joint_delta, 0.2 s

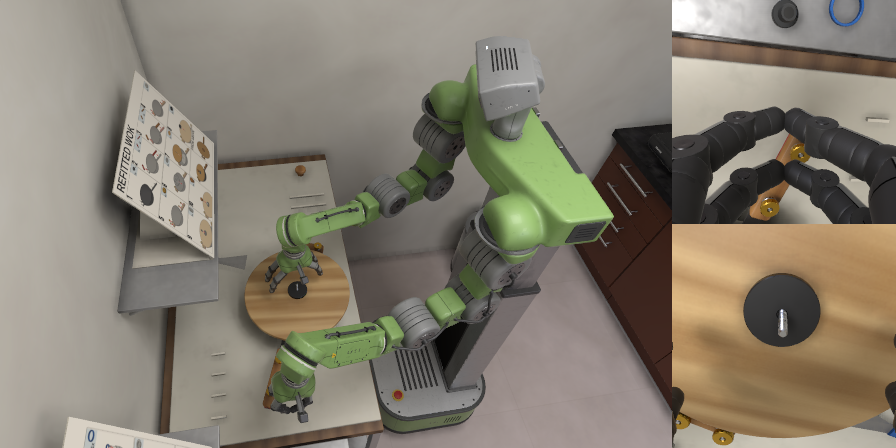R joints -26 -2 89 20 46 -140 62, 512 -24 167, 4 -12 -99, 97 26 0, 126, tips 19 -74 147, 18 74 147, -18 74 147, -18 -74 146. L joints 18 4 75 41 61 -146 -133, 561 345 205, 15 1 -99, 98 10 15, 0, tips 18 6 146, 18 -7 146, -18 -6 146, -18 7 146. Torso joints 731. Base. Camera 539 723 1327, -12 -62 -78, -99 16 2

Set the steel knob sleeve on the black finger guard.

R507493505504504503498496t500508500i500495500m500495500r500506500 Lt500498498i500503498m500504499r500497499 B500500500
